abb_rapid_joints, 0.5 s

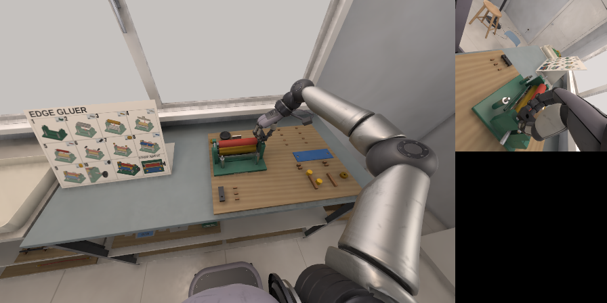R joints 114 51 64 70 -38 -79 -80, 536 -215 921, 3 -1 -100, -1 100 -1, 15, tips 11 25 104, 19 53 105, 5 53 105, -8 36 46. Torso joints 660. Base. Head -8 49. Camera 128 -14 1330, 65 -10 -75, -15 -99 0
MoveAbsJ [113.7,50.9,63.8,69.8,-38.3,-78.7,-80.1], vmax, fine, tool0;
g_MoveTo 15.0;
Set_thumb [11.5,25.3,104.0];
Set_index [19.2,52.8,104.9];
Set_middle [4.6,53.1,105.0];
Set_ring [-8.4,36.5,46.4];
Set_torso [659.9];
Set_base [0.0,0.0,0.0];
Set_head [-8.5,48.6];

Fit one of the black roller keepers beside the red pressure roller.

MoveAbsJ [112.7,52.1,62.9,72.1,-38.9,-75.0,-79.6], vmax, fine, tool0;
g_MoveTo 0.2;
Set_thumb [12.4,40.3,99.1];
Set_index [18.3,45.1,102.4];
Set_middle [4.4,45.7,102.1];
Set_ring [-8.3,36.5,46.3];
Set_base [-0.1,-0.2,0.0];
